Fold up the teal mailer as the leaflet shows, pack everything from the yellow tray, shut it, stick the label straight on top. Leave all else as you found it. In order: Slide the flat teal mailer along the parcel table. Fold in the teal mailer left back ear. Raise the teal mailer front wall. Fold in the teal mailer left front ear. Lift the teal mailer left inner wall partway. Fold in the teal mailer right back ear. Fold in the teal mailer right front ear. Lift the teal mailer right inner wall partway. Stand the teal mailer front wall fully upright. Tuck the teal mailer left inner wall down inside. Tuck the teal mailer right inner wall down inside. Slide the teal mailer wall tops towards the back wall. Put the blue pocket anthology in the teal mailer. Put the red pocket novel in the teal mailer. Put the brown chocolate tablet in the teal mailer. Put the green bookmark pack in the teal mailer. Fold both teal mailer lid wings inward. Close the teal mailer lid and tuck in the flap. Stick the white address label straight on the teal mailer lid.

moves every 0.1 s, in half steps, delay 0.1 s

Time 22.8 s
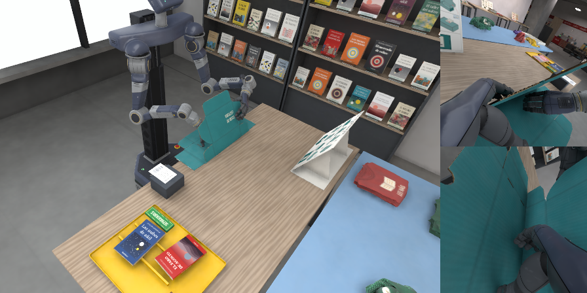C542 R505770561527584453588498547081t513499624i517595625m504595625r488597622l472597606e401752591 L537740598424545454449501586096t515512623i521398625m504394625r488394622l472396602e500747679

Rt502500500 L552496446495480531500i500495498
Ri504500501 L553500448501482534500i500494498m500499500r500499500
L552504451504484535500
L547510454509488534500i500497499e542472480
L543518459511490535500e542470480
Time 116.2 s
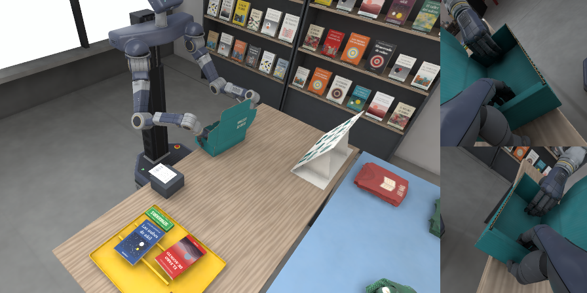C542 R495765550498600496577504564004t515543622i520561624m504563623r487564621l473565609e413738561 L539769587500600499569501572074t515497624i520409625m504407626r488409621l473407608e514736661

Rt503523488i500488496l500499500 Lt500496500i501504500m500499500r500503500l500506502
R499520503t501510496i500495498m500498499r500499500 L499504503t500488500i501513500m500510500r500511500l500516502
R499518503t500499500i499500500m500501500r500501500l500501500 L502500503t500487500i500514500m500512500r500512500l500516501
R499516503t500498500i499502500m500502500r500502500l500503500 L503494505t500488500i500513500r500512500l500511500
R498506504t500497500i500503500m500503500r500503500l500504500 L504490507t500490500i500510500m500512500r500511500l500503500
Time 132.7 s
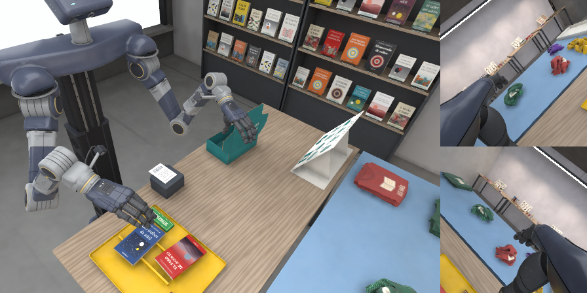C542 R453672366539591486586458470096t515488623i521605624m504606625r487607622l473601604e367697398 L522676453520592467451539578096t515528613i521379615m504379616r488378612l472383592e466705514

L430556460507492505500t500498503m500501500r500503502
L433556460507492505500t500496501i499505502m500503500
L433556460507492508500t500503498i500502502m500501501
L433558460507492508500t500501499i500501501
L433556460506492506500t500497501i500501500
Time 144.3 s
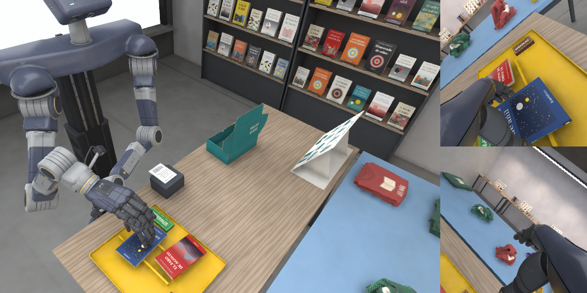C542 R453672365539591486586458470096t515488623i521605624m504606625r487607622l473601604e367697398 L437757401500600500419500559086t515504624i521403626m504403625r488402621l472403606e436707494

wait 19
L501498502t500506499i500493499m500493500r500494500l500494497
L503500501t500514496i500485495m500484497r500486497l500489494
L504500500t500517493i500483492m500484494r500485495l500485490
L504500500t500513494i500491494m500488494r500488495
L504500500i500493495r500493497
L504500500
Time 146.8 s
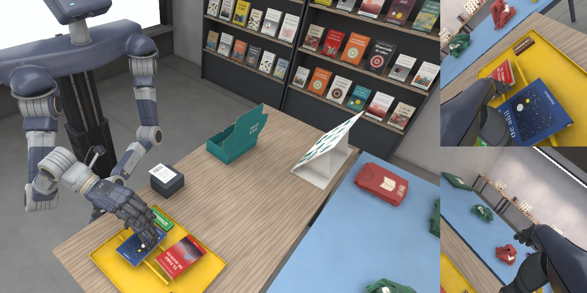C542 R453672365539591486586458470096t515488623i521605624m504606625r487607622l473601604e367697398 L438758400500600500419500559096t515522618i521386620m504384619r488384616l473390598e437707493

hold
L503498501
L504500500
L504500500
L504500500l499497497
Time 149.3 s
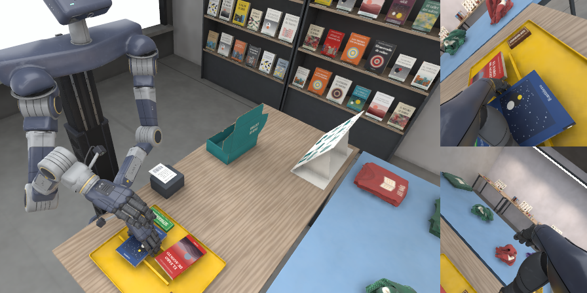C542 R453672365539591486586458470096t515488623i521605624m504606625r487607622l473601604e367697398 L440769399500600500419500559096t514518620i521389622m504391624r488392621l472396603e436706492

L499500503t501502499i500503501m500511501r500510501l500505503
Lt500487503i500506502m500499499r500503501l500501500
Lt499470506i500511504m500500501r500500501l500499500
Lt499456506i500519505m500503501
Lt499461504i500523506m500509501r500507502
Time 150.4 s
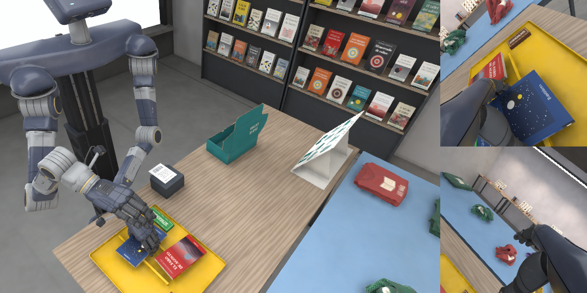C542 R453672365539591486586458470096t515488623i521605624m504606625r487607622l473601604e367697398 L440768399499600500419500559096t515514622i521390622m504393625r488393621l472396603e436706492

hold
Ll499500500
Lt499463503i500525506m501512501l500498499
Lr501506502
hold
hold
Lt499464503r500508502l500502501
hold
hold
Ll500498499
hold
hold
Li499526506l500501501
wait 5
Lt498465503r501508502l500499500
hold
Ll500501501
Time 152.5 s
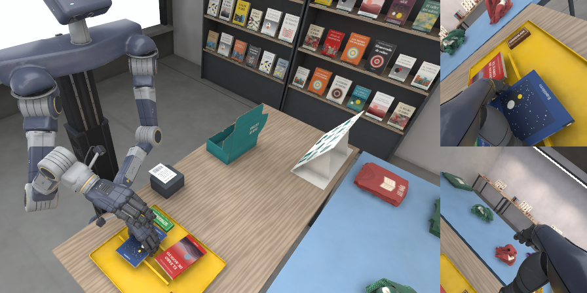C542 R453672365539591486586458470096t515488623i521605624m504606625r487607622l473601604e368697398 L440768399499600500419499559096t515514622i521390622m504393625r488392621l472398603e436706492

Ll500502501
hold
Ll500498499
hold
hold
Lt498466503m500513501l500501501
hold
hold
Ll500499499
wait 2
Lr501509502l499497498
hold
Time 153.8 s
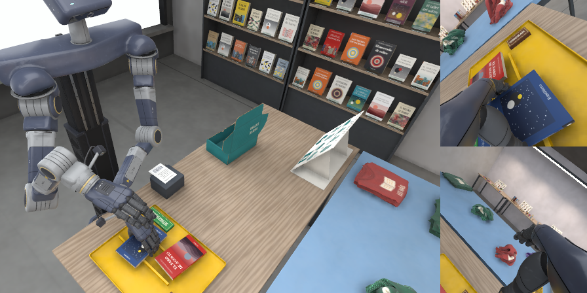C542 R453672365539591486586458470096t515488623i521605624m504606625r487607622l473601604e368697398 L440768399499600500419499559096t515514622i521390622m504393625r488392621l472396602e436706492

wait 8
Lt498467503
hold
L502500503
L502496503
L501492502
L499490503
L499488503
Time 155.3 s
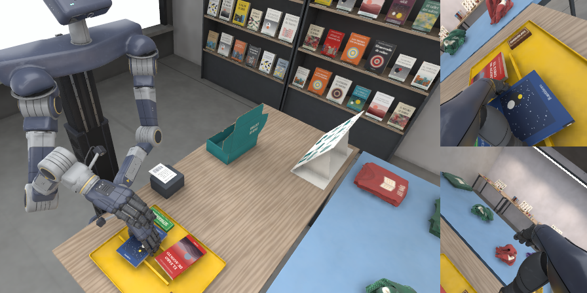C542 R453672365539591486586458470096t515488623i521605624m504606625r487607622l473601604e368697398 L440767399500600500419500559096t515514622i521390622m504393625r488392621l472394601e436706492

L499488503t497468503i499527506
L499486503
L499486503
hold
hold
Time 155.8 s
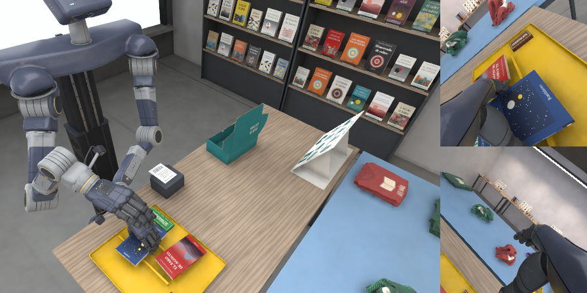C542 R453672365539591486586458470096t515488623i521605624m504606625r487607622l473601604e367697398 L440765399500600500419500559096t515514622i521390622m504393625r488392621l472394601e436706493

hold
hold
hold
hold
hold
Lt497469503
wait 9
Lt497470503r501510503
hold
hold
Lm501514501r500511503
hold
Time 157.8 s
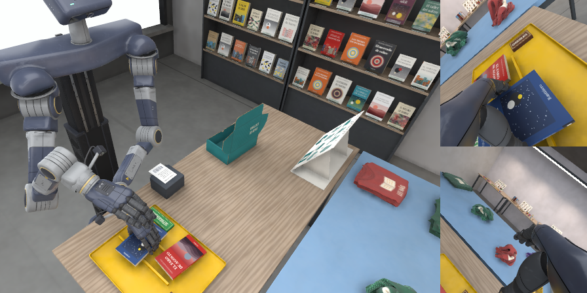C542 R453672365539591486586458470096t515488623i521605624m504606625r487607622l473601604e367697398 L440765399500600500419500559096t515514622i521390622m504393625r488392622l472394601e436706493

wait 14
Rt500499500i500502499
Rt501493498i500509496m500505498r500502499l499504498
Rt501485492i500517491m500512493r500508495l498508495
Rt502480487i500521487m500519487r501513492l498512492
Rt499483487i500518486m500518486r500520486l498517485 Lt496470503i499528506m501514502r501511502
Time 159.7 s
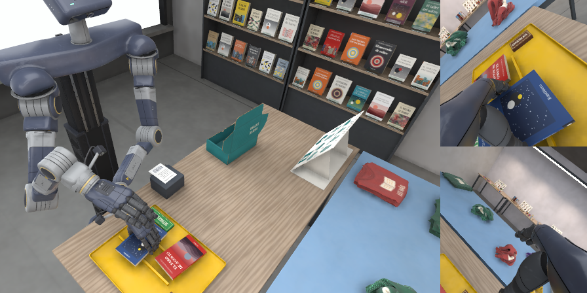C542 R453672365539591486586458470096t516473616i521619618m504618619r487614617l472607600e367697398 L440765399500600500419500559096t515514622i521390622m504393625r488393622l472394601e436706493

Rt500490491i500511490m500512490r500515489l498517484
Rt498496495i500506493m500506494r500509492
Rt497499498r500504496
Rt499500499m500501499l499503496
Rt501506506i500489509m500492508r500490508l502491509 L499480503
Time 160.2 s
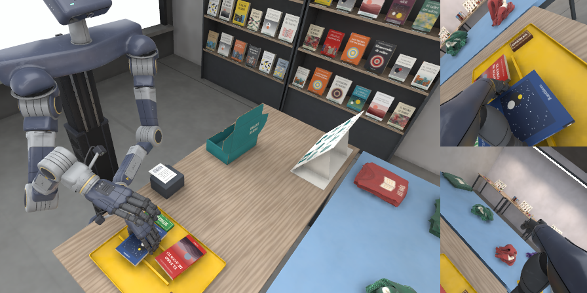C542 R453672365539591486586458470096t513464607i521630607m504630608r487631605l470624585e367697398 L440765399500600500419500559096t515514622i521390622m504393625r488393621l472394601e436706493

Rt502512509i500488510m500488510r500488510l502490510 L499448503
Rt501511509i500488509m500488510r500489509l501495505 L502426503
Rt500508506m500494504l500499501 L507422508
Rt500501502i500498501m500500499 L521424516499502498500
Rt500505502i500494503m500497500 L537426527495506496500
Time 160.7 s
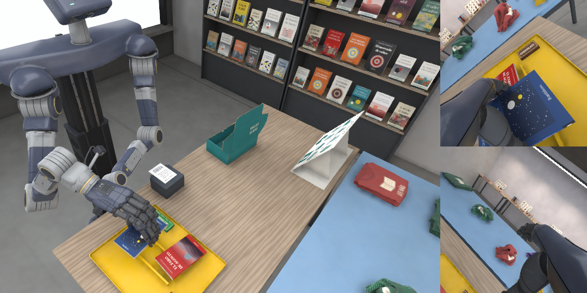C542 R453672365540591486586458470096t515477617i521616618m504618618r487618615l472614596e367697398 L442747401500600499420501560096t515514622i521390622m504393625r488393621l472394601e438707494

Rt500498498i500500501m500499501 L550432538494508494500
Rt500500499i500501500 L558438545494508494500
Rt500506502i500498501m500499501 L564440546494508494500
Rt500500501i500501499m500500501 L565442548493508492500
Rm500501500 L565442548493508492500
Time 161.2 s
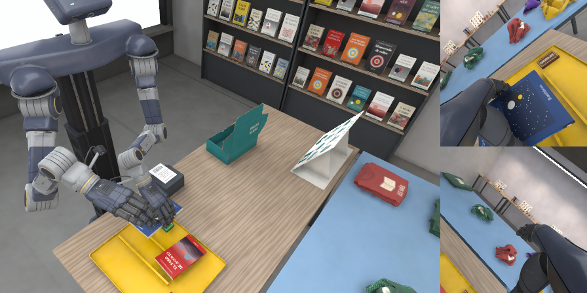C542 R453672365540591486586458470096t515481619i521614619m504616619r487618615l472614595e367697398 L458730411506600493425509565096t515514622i521390622m504393625r488393621l472394601e441712506

Rm500501500 L568442548494508494500
R508518509500504504500t500499499 L567442547494510494500
R523552524503510510500 L565442548493510492500
R534578534503514512500 L566442549493508492500
R536586534504514514500 L568440548491508493500
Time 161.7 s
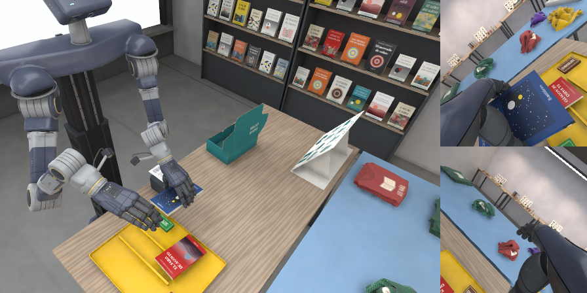C542 R457682369533593486586464463096t515478617i521616618m504617619r487618615l472614595e369701403 L477715423511598486432518571096t514514622i521391622m504393625r488393621l472394601e443714513

R536586534504514514500 L565442548491508493500
R535584533504516514500 L565442548493508492500
R535584533504516514500 L565444548494508494500t504464500i500519501m499513499r499502500
R530568527503512512500 L553454539495506496500t504515499i501488497m499497499r499500498l500506504
R514534515 L526478520498504497500t503522499
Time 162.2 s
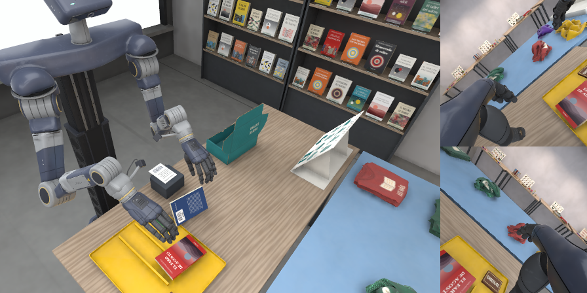C542 R466704377519597486584477451096t515478617i521616618m504617619r487618615l472614595e373706412 L495700435515596478438526574051t514479626i520417627m504409626r488402623l471395602e447713514

hold
Ll501503502
L497500502t500504499i500497500m500499499r500498500l501501501
R491484496499498498500 L491522508501500502500t500510498i500494500m500490499r500490500l500495497
R485462490499494494500 L480556514504500507500t500518493i500483494m500482495r500483495l500487492
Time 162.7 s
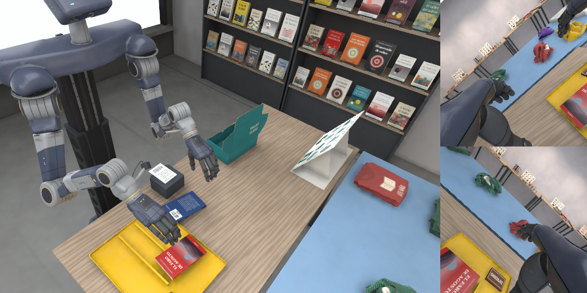C542 R466704377519597486584477451096t515478617i521616618m504617619r487618615l472614595e373706412 L495701436515596478439526575091t515506624i521400625m504400625r487399622l472400605e446713516

R479448484498492492500 L472574519505500509500i500484493m500484495r500484494
R475446485497490490500 L470578520505500509500t500511495m500490495
R475448485497490490500 L470578520507500508500i500495497l500496496
R477446484497492490500 L472578519507500508500t500502499
R478448483498492492500 L472578519505500509500
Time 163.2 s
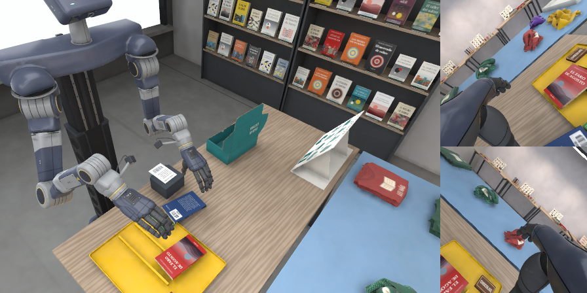C542 R460690372528595485585468459096t515478617i521616618m504617619r487618615l472614595e371704408 L487723441507598484437517576096t515523618i521384618m504383619r487383616l473389597e434717527

R479448484498492492500 L472578519505500509500
R478448485498492492500 L473578521505500509500
R478446485497490490500 L471578522507500508500
R477446484497490490500 L471578522507498508500
R477448484499492491500 L472576519505500509500
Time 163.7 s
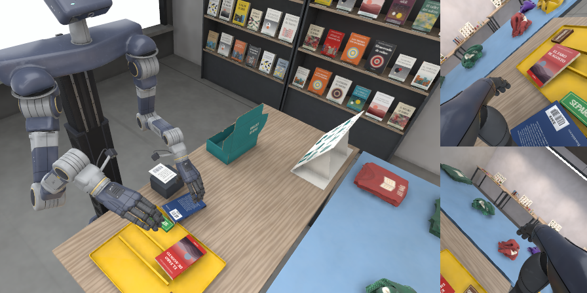C542 R455676367537592485586460467096t515478617i521616618m504617619r487618615l472614595e369700402 L479744446499599490436507576096t515523617i521384618m504383619r487383616l473389597e424716536

R484464488499494494500 L480554514504500507500
L492522507
R499496503
L499498503
hold
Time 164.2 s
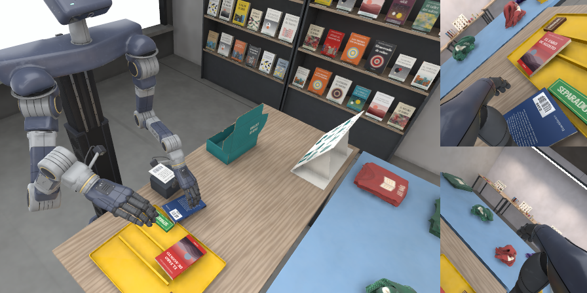C542 R453671366540591486585458470096t515478617i521616618m504617619r487618615l472614595e369698399 L476752448496600492436504577096t515523617i521384618m504383619r487383616l473389597e422716538

hold
L500534500
L499568498
L497568499
L498550501
L499542503
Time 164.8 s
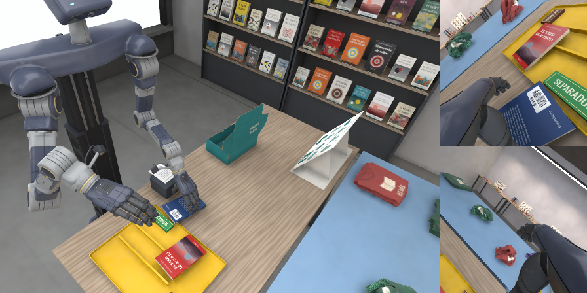C542 R453671366540591486585458470096t515478617i521616618m504617619r487618615l472614595e369698399 L476764447496600492436504577096t515523617i521384618m504383619r487383616l473389597e422716539

L499538503
L499524503
hold
hold
hold
